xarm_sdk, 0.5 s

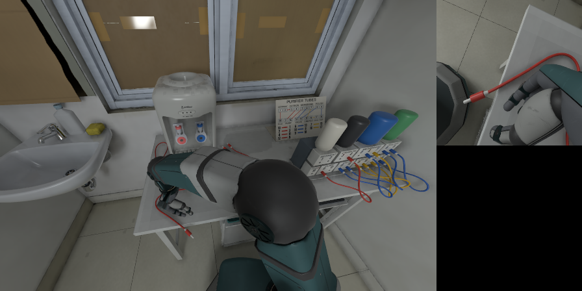R 240 362 820, -4 -68 -73, -3 73 -68, 15, tips 16 25 124, 15 69 126, 7 43 74. Base. Camera 22 190 1397, 73 15 -66, 20 -98 0
arm.set_servo_cartesian([240.4, 362.3, 820.2, -137.0, -2.9, 179.6])
arm.set_gripper_position(137)
arm.move_thumb(15.6, 25.4, 124.4)
arm.move_index(15.1, 68.5, 125.6)
arm.move_middle(6.5, 43.3, 74.1)
base.move(0.0, 0.0, 0.0)

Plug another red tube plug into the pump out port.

arm.set_servo_cartesian([245.4, 368.7, 810.8, -138.5, -7.6, 213.8])
arm.set_gripper_position(139)
arm.move_thumb(15.7, 25.4, 124.4)
arm.move_index(14.6, 68.6, 125.5)
arm.move_middle(5.7, 43.5, 74.1)
base.move(-0.1, 0.0, 0.0)
